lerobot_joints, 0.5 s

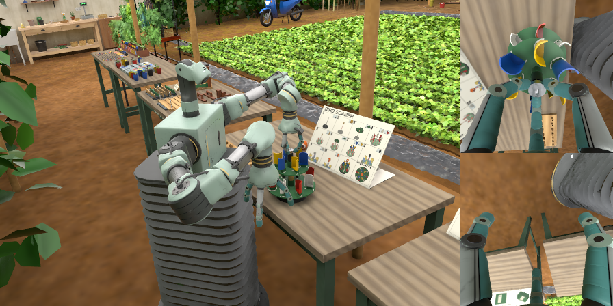R joints 101 62 -76 126 -121 134 107, 368 -290 277, 1 0 -100, -1 100 0, 142, tips 0 -82 147, 71 41 147, -71 41 147. L joints 106 56 -92 133 -113 112 -71, 354 240 226, 0 0 -100, -37 -93 0, 22, tips 0 20 146, 15 -10 146, -17 -9 146. Torso joints 320. Base. Camera 630 -1276 942, -31 85 -42, 95 30 -9
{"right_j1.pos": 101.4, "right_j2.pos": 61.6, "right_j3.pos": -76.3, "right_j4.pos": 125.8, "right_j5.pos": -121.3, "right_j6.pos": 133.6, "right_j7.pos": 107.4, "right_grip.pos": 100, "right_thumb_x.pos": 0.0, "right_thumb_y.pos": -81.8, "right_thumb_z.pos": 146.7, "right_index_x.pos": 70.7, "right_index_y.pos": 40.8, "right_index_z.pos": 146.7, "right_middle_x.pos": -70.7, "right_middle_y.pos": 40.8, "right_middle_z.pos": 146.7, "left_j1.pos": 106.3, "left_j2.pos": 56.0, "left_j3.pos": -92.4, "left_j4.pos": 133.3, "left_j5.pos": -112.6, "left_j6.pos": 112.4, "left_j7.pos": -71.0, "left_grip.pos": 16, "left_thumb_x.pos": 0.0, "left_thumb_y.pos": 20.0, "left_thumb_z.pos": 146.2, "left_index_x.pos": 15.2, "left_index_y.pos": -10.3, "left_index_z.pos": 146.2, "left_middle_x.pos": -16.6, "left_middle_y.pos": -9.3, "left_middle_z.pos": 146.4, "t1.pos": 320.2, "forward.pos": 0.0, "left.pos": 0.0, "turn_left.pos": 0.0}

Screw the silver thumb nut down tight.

{"right_j1.pos": 101.4, "right_j2.pos": 61.7, "right_j3.pos": -76.3, "right_j4.pos": 125.9, "right_j5.pos": -121.2, "right_j6.pos": 133.6, "right_j7.pos": 107.5, "right_grip.pos": 100, "right_thumb_x.pos": 0.0, "right_thumb_y.pos": -81.8, "right_thumb_z.pos": 146.7, "right_index_x.pos": 70.7, "right_index_y.pos": 40.8, "right_index_z.pos": 146.8, "right_middle_x.pos": -70.7, "right_middle_y.pos": 40.8, "right_middle_z.pos": 146.8, "left_j1.pos": 111.7, "left_j2.pos": 55.6, "left_j3.pos": -98.7, "left_j4.pos": 133.5, "left_j5.pos": -109.5, "left_j6.pos": 107.5, "left_j7.pos": -139.0, "left_grip.pos": 5, "left_thumb_x.pos": -1.0, "left_thumb_y.pos": 5.3, "left_thumb_z.pos": 139.3, "left_index_x.pos": 1.4, "left_index_y.pos": 3.3, "left_index_z.pos": 137.2, "left_middle_x.pos": 0.4, "left_middle_y.pos": 1.9, "left_middle_z.pos": 136.4, "t1.pos": 320.3, "forward.pos": 0.0, "left.pos": -0.1, "turn_left.pos": 0.0}
